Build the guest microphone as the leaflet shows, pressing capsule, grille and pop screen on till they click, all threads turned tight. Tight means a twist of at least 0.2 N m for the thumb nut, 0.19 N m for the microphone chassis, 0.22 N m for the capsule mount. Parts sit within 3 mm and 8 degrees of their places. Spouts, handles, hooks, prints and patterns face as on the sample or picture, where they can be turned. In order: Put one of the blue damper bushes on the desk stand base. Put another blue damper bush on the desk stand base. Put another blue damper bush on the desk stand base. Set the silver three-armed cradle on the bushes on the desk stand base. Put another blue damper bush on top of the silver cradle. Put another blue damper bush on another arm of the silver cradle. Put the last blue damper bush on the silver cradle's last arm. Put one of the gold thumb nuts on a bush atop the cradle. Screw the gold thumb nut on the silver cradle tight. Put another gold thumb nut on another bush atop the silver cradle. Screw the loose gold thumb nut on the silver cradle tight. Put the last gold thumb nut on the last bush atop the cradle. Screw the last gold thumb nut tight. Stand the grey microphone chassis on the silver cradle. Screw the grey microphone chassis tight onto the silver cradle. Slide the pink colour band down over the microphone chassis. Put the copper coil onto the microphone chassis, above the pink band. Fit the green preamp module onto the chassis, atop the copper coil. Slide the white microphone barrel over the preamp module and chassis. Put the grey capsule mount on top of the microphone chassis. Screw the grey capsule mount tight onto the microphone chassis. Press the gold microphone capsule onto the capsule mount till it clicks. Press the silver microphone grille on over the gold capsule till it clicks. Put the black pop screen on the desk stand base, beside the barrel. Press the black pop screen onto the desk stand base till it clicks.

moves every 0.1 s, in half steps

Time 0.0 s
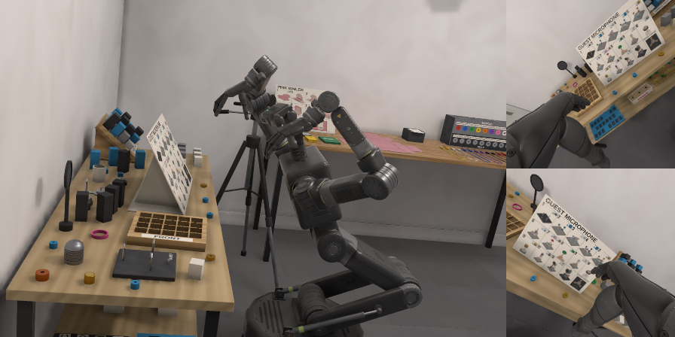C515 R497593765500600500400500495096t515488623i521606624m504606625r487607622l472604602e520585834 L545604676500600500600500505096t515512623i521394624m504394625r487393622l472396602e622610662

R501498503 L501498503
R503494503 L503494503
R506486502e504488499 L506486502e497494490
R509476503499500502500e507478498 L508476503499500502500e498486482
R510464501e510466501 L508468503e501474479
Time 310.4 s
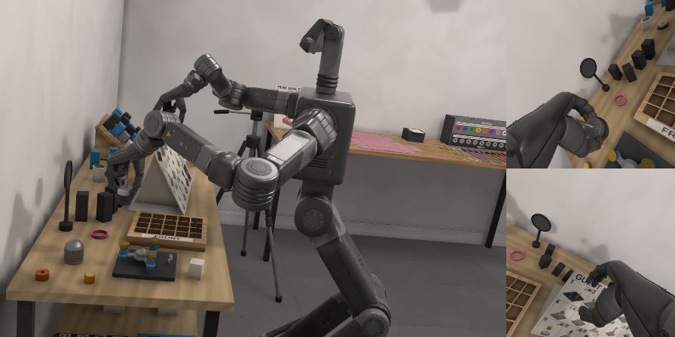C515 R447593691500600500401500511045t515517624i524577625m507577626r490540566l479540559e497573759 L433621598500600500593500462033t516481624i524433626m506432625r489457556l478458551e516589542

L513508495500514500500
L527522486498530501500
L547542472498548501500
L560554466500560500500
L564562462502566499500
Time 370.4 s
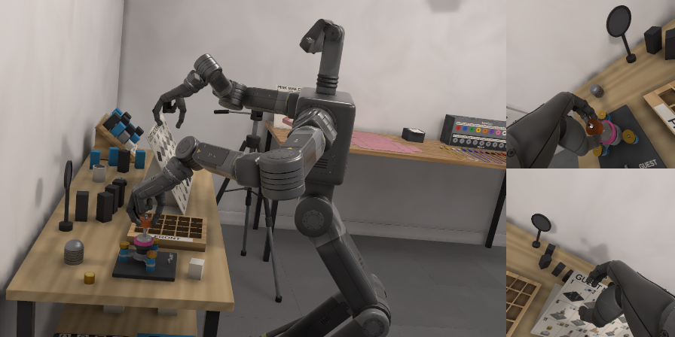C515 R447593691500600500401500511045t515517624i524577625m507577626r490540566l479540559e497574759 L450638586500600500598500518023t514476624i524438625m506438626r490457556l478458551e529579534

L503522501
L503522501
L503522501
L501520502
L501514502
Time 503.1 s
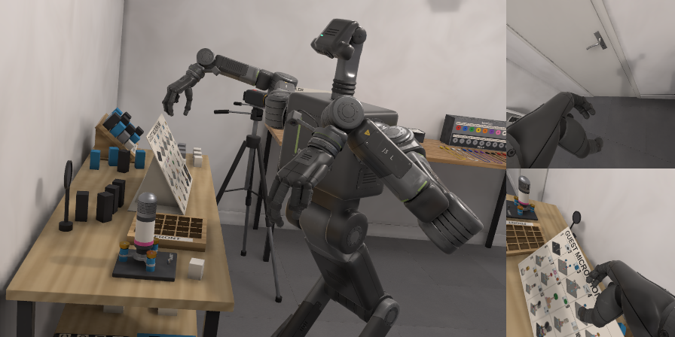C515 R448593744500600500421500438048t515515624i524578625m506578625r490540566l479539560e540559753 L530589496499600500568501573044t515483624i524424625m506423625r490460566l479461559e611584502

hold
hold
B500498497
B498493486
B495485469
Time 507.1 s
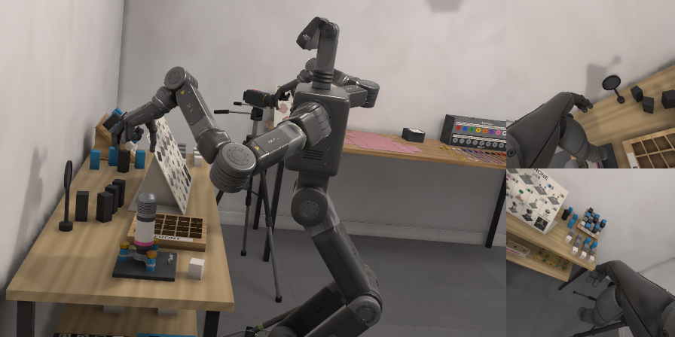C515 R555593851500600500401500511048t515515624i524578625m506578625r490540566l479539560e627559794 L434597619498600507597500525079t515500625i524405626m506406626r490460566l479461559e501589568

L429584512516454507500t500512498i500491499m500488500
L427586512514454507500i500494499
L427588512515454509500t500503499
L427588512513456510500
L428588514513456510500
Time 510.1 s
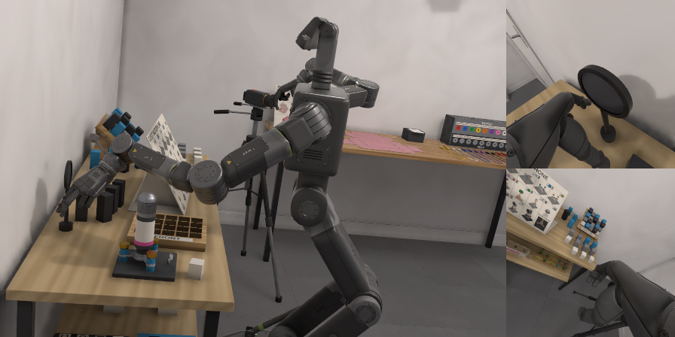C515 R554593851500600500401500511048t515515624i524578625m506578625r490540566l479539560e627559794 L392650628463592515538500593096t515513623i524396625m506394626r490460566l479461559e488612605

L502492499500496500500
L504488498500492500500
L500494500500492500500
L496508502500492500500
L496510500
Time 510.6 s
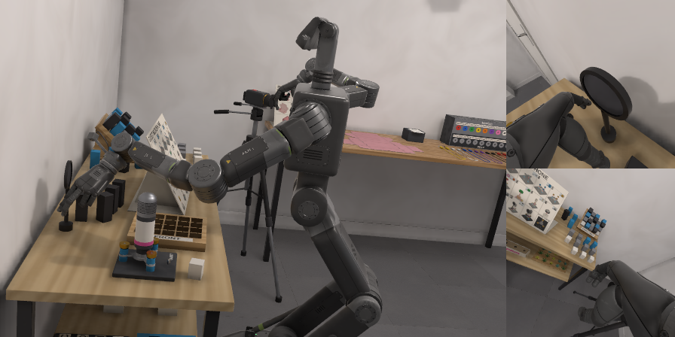C515 R555593851500600500401500511048t515515624i524578625m506578625r490540566l479539560e627559794 L392650628462592513532500595096t515513623i524396625m506394626r490460566l479461559e487612607

hold
hold
hold
hold
L493514503t500491502i500503501m500503500
L487528505t500485502i500509501m500508500
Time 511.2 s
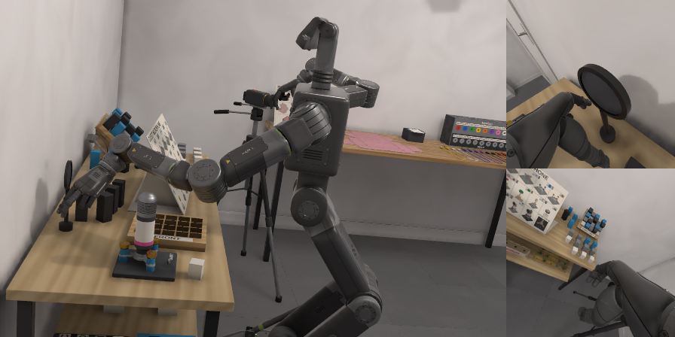C515 R555593851500600500401500511048t515515624i524578625m506578625r490540566l479539560e627559794 L392651628462592513532500595096t515511623i524397625m506395626r490460566l479461559e487612608

L481542508t500484501i500511500m500511500
L481546506t500489500m500511500
L479546506t500490500i500503498m500511500
L480544504t500488500i500506499m500512500
L482538503t500487500i500511500m500512500
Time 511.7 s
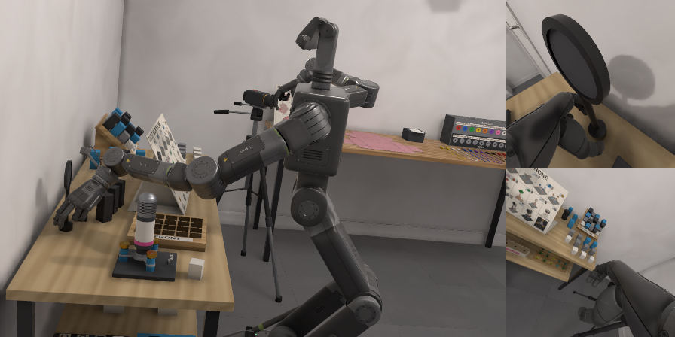C515 R554593851500600500401500511048t515515624i524578625m506578625r490540566l479539560e627559794 L387662630463592513532500595062t515489625i523410625m506413626r490460566l479461559e485613616

L486528502t500489500i500512500m500512500
L490520502t500491500i500512500m500512500
L496514500t500491500i500512500m500513500
Lt500498500i500512500m500506500
Lt500497499i500501500m500502499
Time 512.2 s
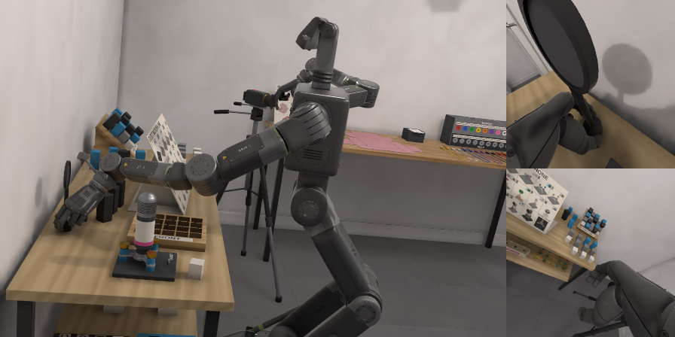C515 R555593851500600500401500511048t515515624i524578625m506578625r490540566l479539560e627559794 L385667631462592512532501595035t515479625i524429626m506429626r490460566l479461559e484612620

Lt501486496i499502499m500505497r500500498l500500498
L498504501t502475492i499506497m500509496r500500497l501500497
Lt502476492i499509497m499512496r500500497
Lt501481495i499509498m499511497r500500497l501499497
Lt501481494i499511498m499513496r500500497
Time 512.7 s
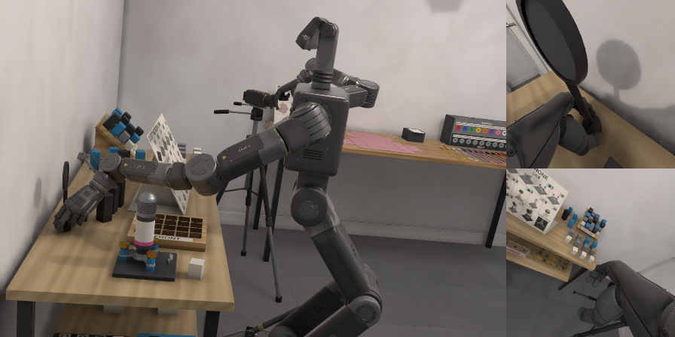C515 R555593851500600500401500511048t515515624i524578625m506578625r490540566l479539560e627559794 L385667631462592512532501595031t516474624i523427625m506428625r490460562l479460555e484612620

Lt500480494m500513496r500500497l500500498
Lr500500497l500500498
Ll500499498
L499498498r500499497l500499498
L505482496
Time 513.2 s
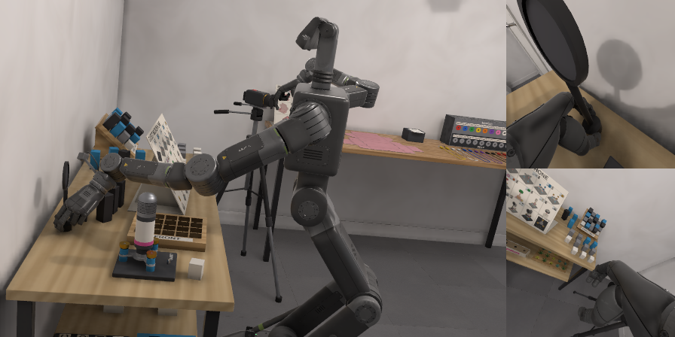C515 R555593851500600500401500511048t515515624i524578625m506578625r490540566l479539560e627559794 L385667631462592512532500595031t516474623i524428625m506428625r490459558l479459552e484612620

L513460490t500483495i499509498m500511497l500499498
L534438477t500488497i499507499m500509498r499499499e520506432
L554426467t500486497
L568422461500502500500t500483496i499508499m499511497r500499499
L576424458502504499500t501480494i499510498m499512496r500498499
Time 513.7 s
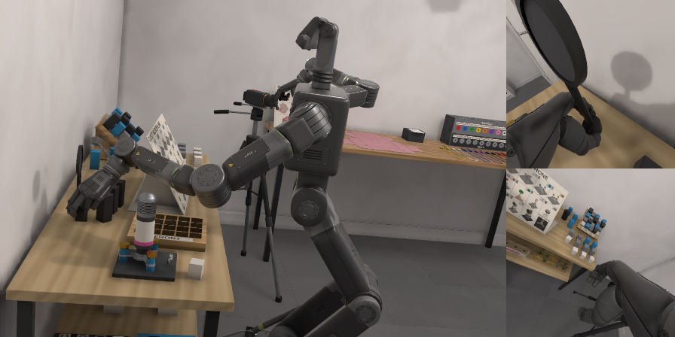C515 R554593851500600500401500511048t515515624i524578625m506578625r490540566l479539560e627559794 L397650625462592513533500594031t515474624i523428625m506428625r490458556l478458551e490614603

L581426456t501479494
L581430456t501477493i499513497m500515495
L581430456500502500500e542484422
L579432455e541476425
L581432454499502498500
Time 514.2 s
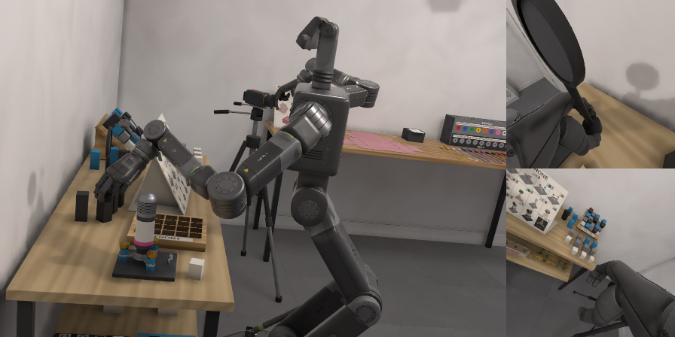C515 R555593851500600500401500511048t515515624i524578625m506578625r490540566l479539560e627559794 L419632614462591514535500594030t515475624i524429625m506429625r490457556l478458550e501612583

L581432454
L579432455501502497500
L579432455
L581430454500502500500e549450435
L581432454500502500500e554436430
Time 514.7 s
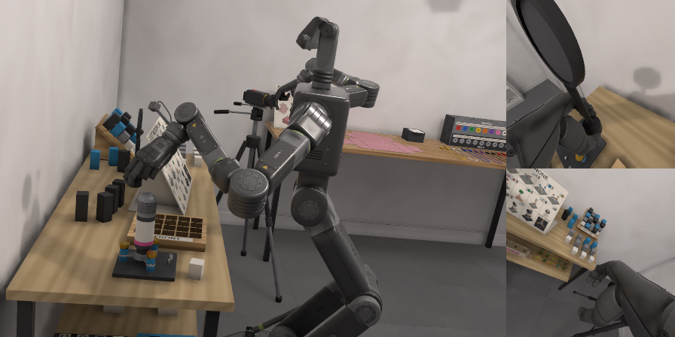C515 R555593851500600500401500511048t515515624i524578625m506578625r490540566l479539560e627559794 L440614603462591514536500593030t515475624i524429625m506429625r490457556l478458550e513604566

L582434453499502498500e561428432
L579440455501502497500
L563460463
L541484474
L531496481t501480494i498510497m500512496
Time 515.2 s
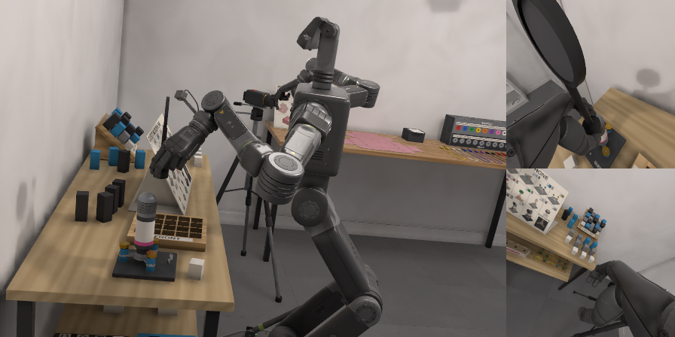C515 R555593851500600500401500511048t515515624i524578625m506578625r490540566l479539560e627559794 L457604594463592515537500593030t515475624i524429625m506429625r490457556l478458550e529587552

L527498482t501484496i499507498m500510497e550452475
L529498486500502500500e546484486
L529506486e539536499
L532540483499502498500e550590512
L532580478t500482496i499508499m500511497e573616524
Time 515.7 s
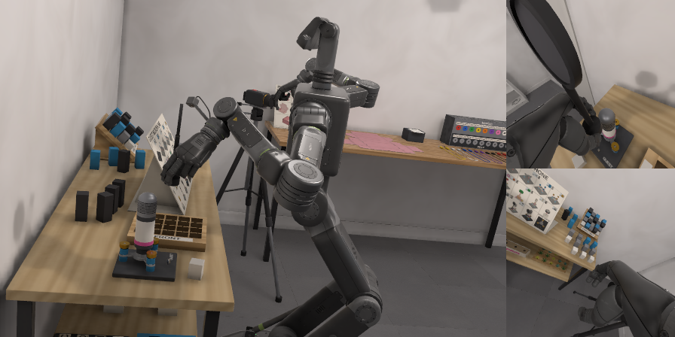C515 R555593851500600500401500511048t515515624i524578625m506578625r490540566l479539560e627559794 L465609590463592516539500592031t515475624i524429625m506429625r490457556l478458550e540590550

L524606484e580600528
L511614491500502500500t501480494i498510498m499512496e573566526
L501614497t502477493i498511497m499514495e560542519
L497616499t502476492i498512497e552546526
L496614502500502500500i499512497
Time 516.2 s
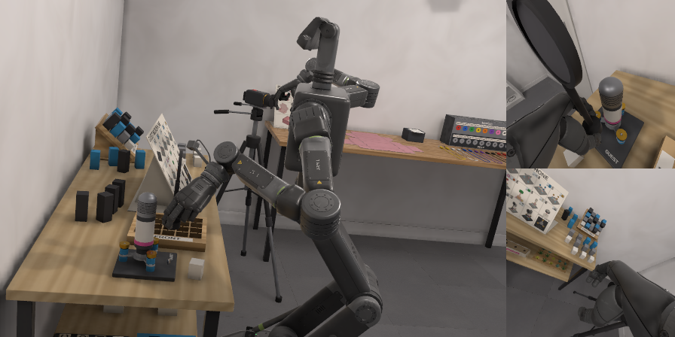C515 R555593851500600500401500511048t515515624i524578625m506578625r490540566l479539560e627559794 L468638588464592516540500592030t515474624i523429625m506429625r490457556l478458550e557608557

L498608501m500514495
L500594500
L497570499e519520514
L497546499
L497528499
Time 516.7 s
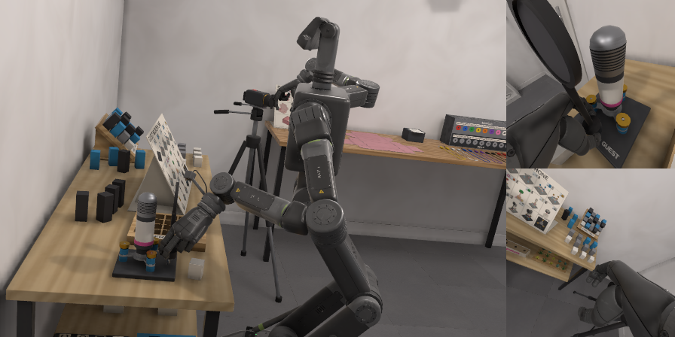C515 R555593851500600500401500511048t515515624i524578625m506578625r490540566l479539560e627559794 L468657588464592517541500591030t515474624i524429625m506429625r490457556l478458550e563615562

L498510501
hold
hold
hold
L496500502490500497500
L494502502481500497500
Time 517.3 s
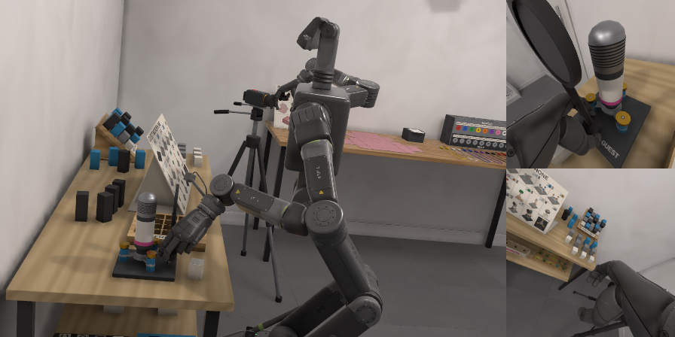C515 R555593851500600500401500511048t515515624i524578625m506578625r490540566l479539560e627559794 L468659588464592516541500591030t515474624i524429625m506429625r490457556l478458550e563616563

L494504502486500497500
L498508501
L500512500
L499516498
hold
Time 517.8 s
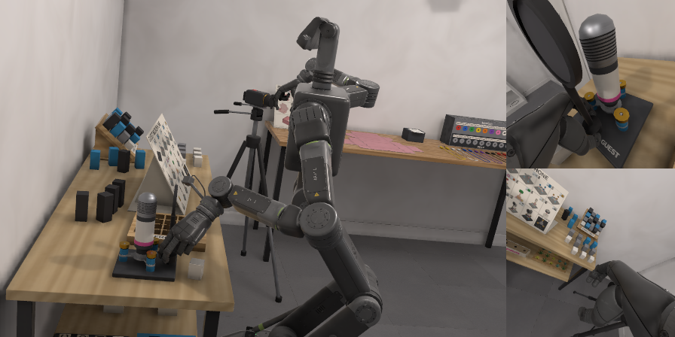C515 R555593851500600500401500511048t515515624i524578625m506578625r490540566l479539560e627559794 L468661589465593509541507591030t515474624i524429625m506429625r490457556l478458550e561618565

L497504499
hold
hold
L497508499
L497514499
L500512500
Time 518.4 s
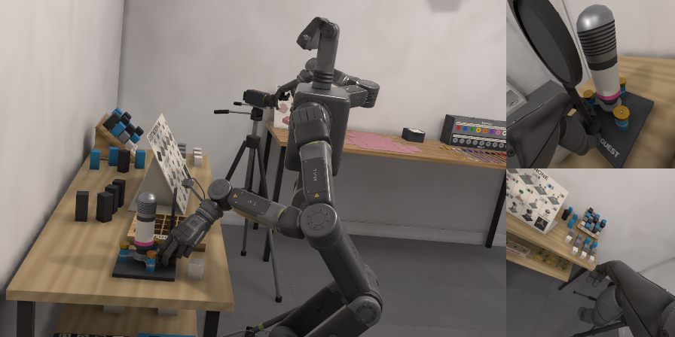C515 R555593851500600500401500511048t515515624i524578625m506578625r490540566l479539560e627559794 L468663589465593509541507591030t515474624i524429625m506429625r490457556l478458550e561619565

Le499496498
hold
L497502499
Lt500483496i499509498m500511497
Lt500494499i500503499m500504499
Lt500501500i500499500m500499500
Lt500501500i500499500m500499500
Lt500501500i500498500m500498500
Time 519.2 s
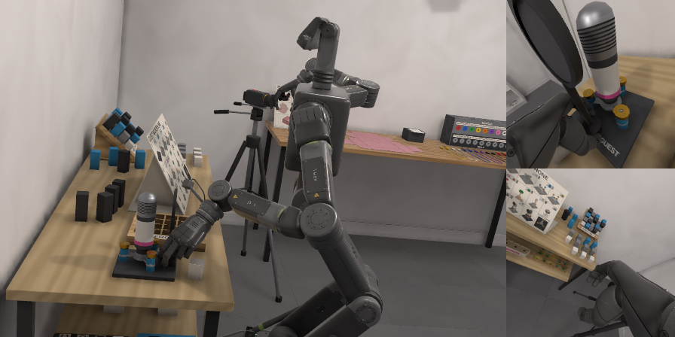C515 R555593851500600500401500511048t515515624i524578625m506578625r490540566l479539560e627559794 L468663589465593509541507591034t516477624i524427625m506427625r490457556l478458550e561618565

Lt500502500i500498500m500498500
Lt500506500i500495500m500495500r500501501l500501501
Lt500506500r500501502l501503503
Li499498500m500498500r500502506l500501504
Lr500501504l500501503
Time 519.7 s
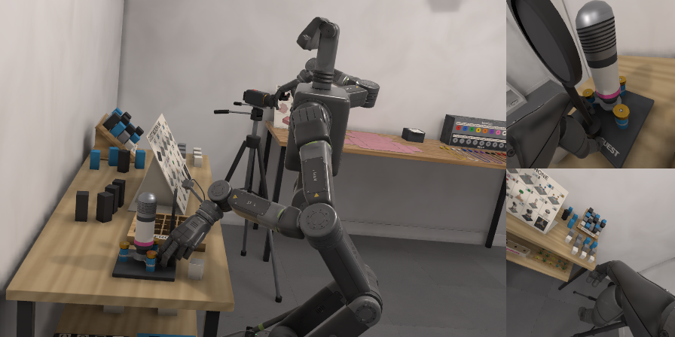C515 R555593851500600500401500511048t515515624i524578625m506578625r490540566l479539560e627559794 L468664589465593509541507591045t516482624i524422625m506422626r490459560l478460554e561619565

Lr500501507l500500505
Lt499501500r500501505
Lr500501503l501500504
L497494499r500500501
L497488499t500501500
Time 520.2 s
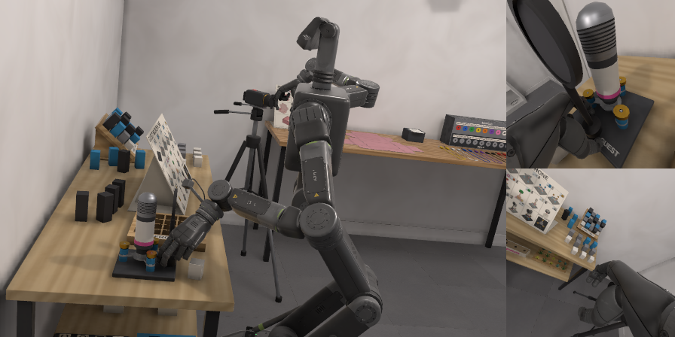C515 R555593851500600500401500511048t515515624i524578625m506578625r490540566l479539560e627559794 L468663589465593509541507591046t515483624i523423625m506422626r490460565l479461559e561618565

L499482498
L501480497
L500480496
L500480496
hold
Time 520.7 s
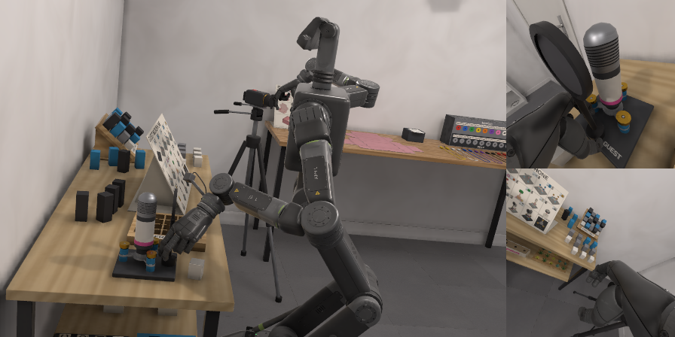C515 R555593851500600500401500511048t515515624i524578625m506578625r490540566l479539560e627559794 L468658588465593509541507591046t515484624i523423625m506422626r490460566l479461559e561617563

hold
L497500499
hold
Lt500497500i500502500m500503500
Lt500492500i500508500m500509500
Lt500488500i500511500m500513500
Lt500489500i500511500m500513500
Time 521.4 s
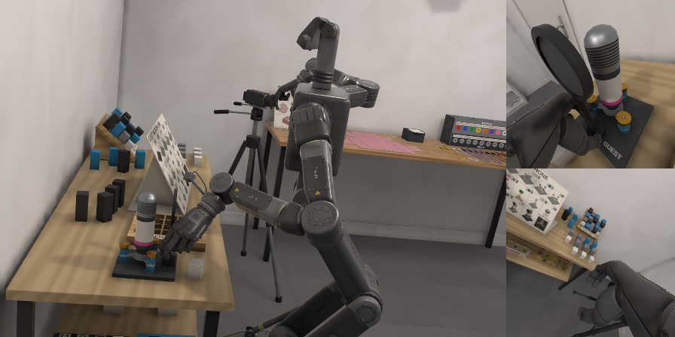C515 R555593851500600500401500511048t515515624i524578625m506578625r490540566l479539560e627559794 L468658588465593509541507591027t515474624i523432625m506433626r490460566l479461559e561617563

Lt500490500i500512500m500513499
Lt500491500i500510500m500506499
Lt500497500i500505500m500504500
Lt500497500i500503500
Lt500498499
Lt501490497i499506498m500505498r500500498l500500498
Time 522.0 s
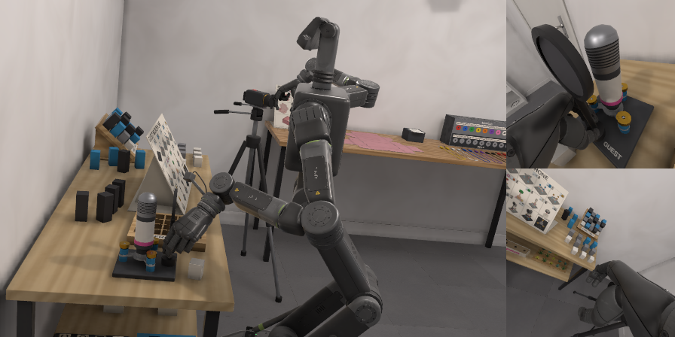C515 R555593851500600500401500511048t515515624i524578625m506578625r490540566l479539560e627559794 L468658588465593509541507591007t515465624i524443626m506443626r490460566l479461559e561617563

Lt501483494i498509497m499508496r500500497
Lr500500497l501500497
Li499508497r500500497
Lt502485495i499508497m500508497r500500497l501499498
Lm500507497r500500497l500500498
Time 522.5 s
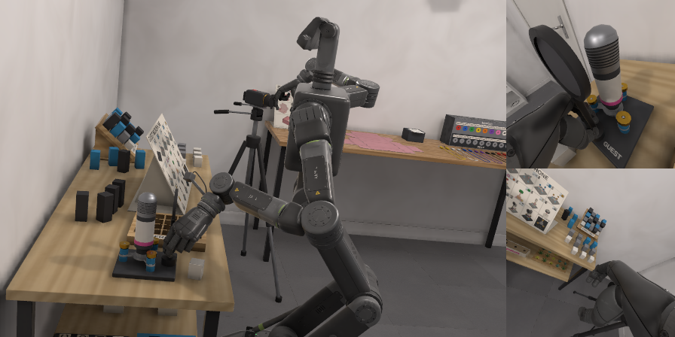C515 R555593851500600500401500511048t515515624i524578625m506578625r490540566l479539560e627559794 L468658588465593509541507591003t515463624i524445625m506444625r490460561l479460555e561617563

Lr500500497l500500498
Lt502487496i498506498l500500498
Lt501489496m500506497r500499497l500499498
L497506499t501490497i499505498m500505498l500499498
L497512499t501491497
L497516499m500504498r499499499l500499499
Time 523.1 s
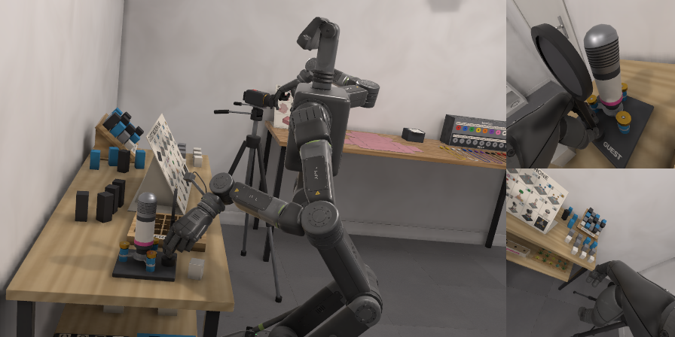C515 R555593851500600500401500511048t515515624i524578625m506578625r490540566l479539560e627559794 L468658588465593508541507591004t515464624i524445625m506444625r490459557l479459552e561617563

L497522499l500499499
L499526498t501488496r500498499e503502503
L500532500t502483494i498507497m499506498e503502503
L500536500t502482494i498508497m499508498
L499540498
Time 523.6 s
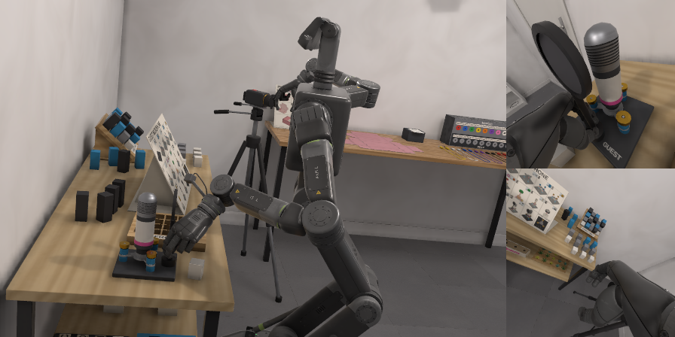C515 R555594852500600500401500511048t515515624i524578625m506578625r490540566l479539560e627558794 L468658588464593508541508591003t515464624i523446625m506444623r490457556l478458551e561617563

L499540498t502482493
L499540498502498495500
hold
hold
L500532500
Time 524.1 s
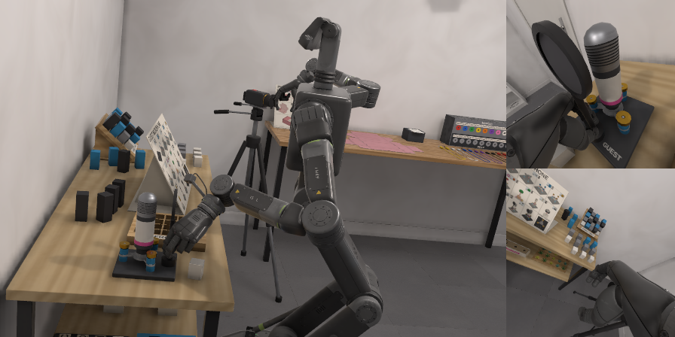C515 R555594852500600500401500511048t515515624i524578625m506578625r490540566l479539560e627558794 L468658588464593507541509591003t515464623i523446625m506445623r490457556l478458551e561617563

L500524500
L500516500
L500508500
L500500500
L500494500
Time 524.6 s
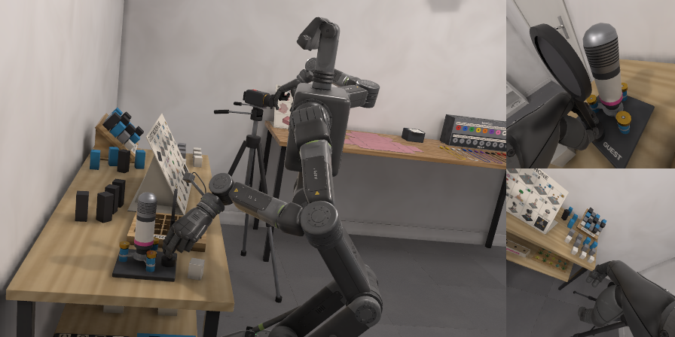C515 R554593851500600500401500511048t515515624i524578625m506578625r490540566l479539560e627558794 L468658588466594508541507591003t515464623i523446625m506445625r490457556l478458551e560617563

L500494500
Lt502483494m500508496
Lt502485495i498507497m500507496
Lt502486495
Lt501490497i499505498m500505497
Lt500497499i500502499m500502499
Lt500501500i501500500m500499500
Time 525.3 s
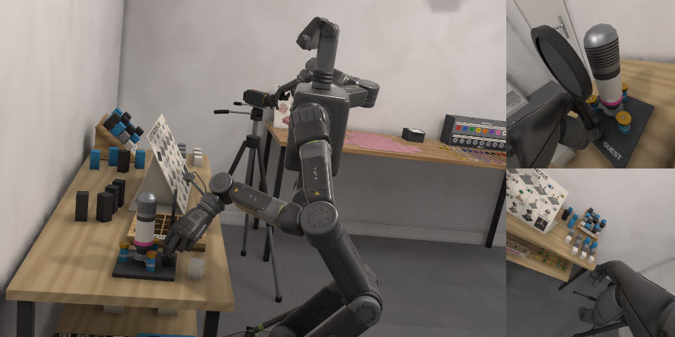C515 R555593851500600500401500511048t515515624i524578625m506578625r490540566l479539560e627559794 L468658588465593508540507591005t515464624i524444625m506444625r490457556l478458551e561617563

Lt500501500i500499500
Lt500501500i500498500m500498500
Lt500502500i499498500m500498500
L497500499t500505500i500493500m500493500r500501501l500501501
Lt500511500i500486499m500488500r500501502
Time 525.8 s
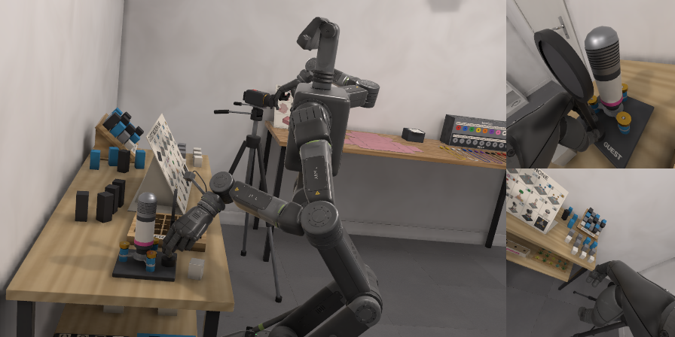C515 R555593851500600500401500511048t515515624i524578625m506578625r490540566l479539560e627559794 L468657588465593508540507591016t515469624i524438625m506438625r490458556l478459551e561617563

Lt500515500i500483500m500484500r500502506l501502505
Lt500517500i500483500m500484500r500501504l501501504
Lt500511500l501502503
Li500495500r500502503l500500504
Lm500498500r500502503l500500504
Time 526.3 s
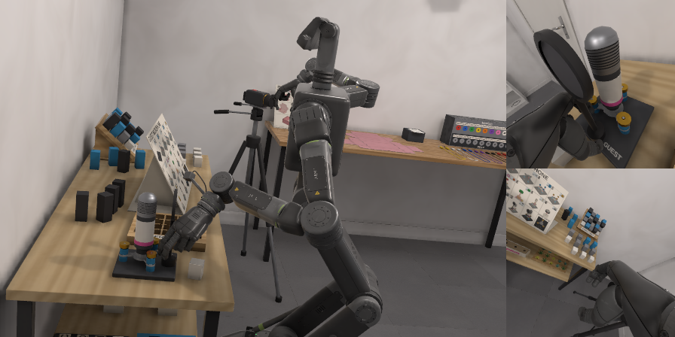C515 R555593851500600500401500511048t515515624i524578625m506578625r490540566l479539560e627559794 L468657588465593508540507591052t514487624i524419625m506420625r491460563l479461558e561617563

Lr500501503
L499498498
L506482498r500499501
L511462495r500499501e506474482
L519440494
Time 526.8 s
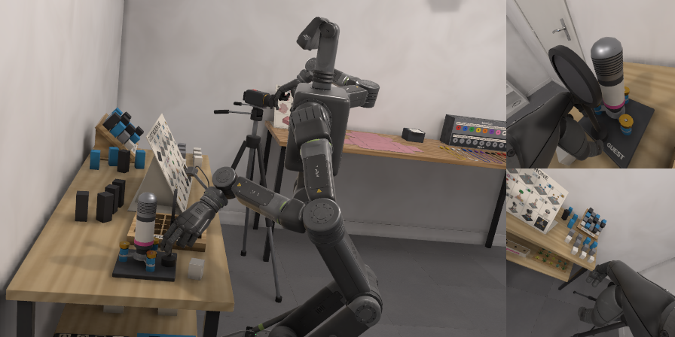C515 R555593851500600500401500511048t515515624i524578625m506578625r490540566l479539560e627559794 L470652587465593508540507591053t514487624i524419625m506419625r491460565l479461560e561614562

L525426492
L526430494
L517448495e513478488
L507472497
hold
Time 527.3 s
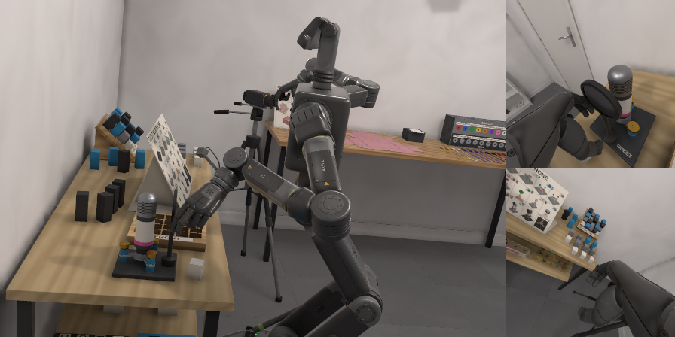C515 R555593851500600500401500511048t515515624i524578625m506578625r490540566l479539560e627558794 L475638586465593508540507591053t514487624i524419625m506419625r491460565l479461560e564608558

hold
hold
hold
hold
L507500486499500498500t501505500i500495500m500495500
L517500473498500494500t501511500i500489500m500489500
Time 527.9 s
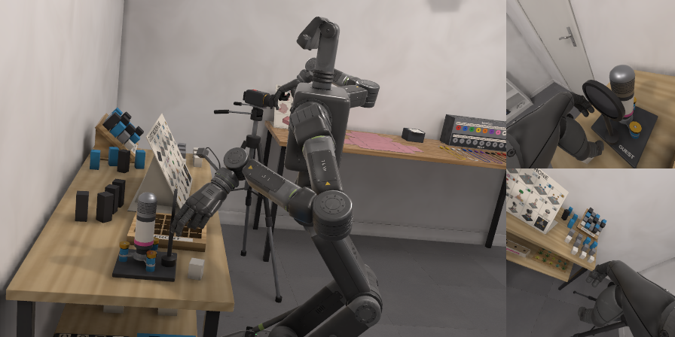C515 R554593851500600500401500511048t515515624i524578625m506578625r490540566l479539560e627558794 L476639585466594508540507591059t515490624i524416625m507416625r491460565l479461560e565608558

L531500459498500490500t500516500i500485500m500485500
L538500450497500488500t500514500i500487500m500487500
L542500444497500488500
L544500443497500488500
L544498443497498488500e566506529
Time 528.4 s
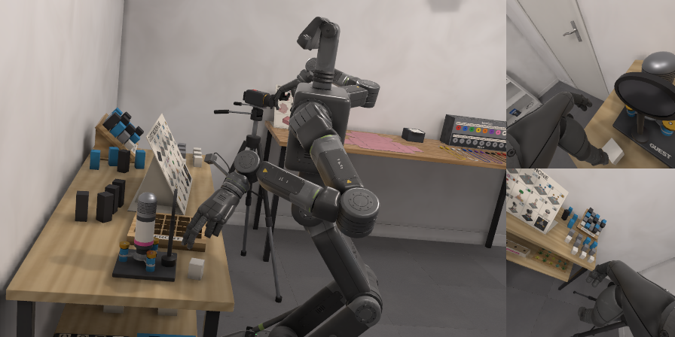C515 R555593851500600500401500511048t515515624i524578625m506578625r490540566l479539560e627558794 L488638572476597506541505591090t515506624i524400625m507401625r491460565l479461560e580605561

L543498441497498488500e559526543
L541500442497500488500e551530546
L539500447497500488500e543524541
L533502459496500491500e530522537
L522500469497498493500e521514524
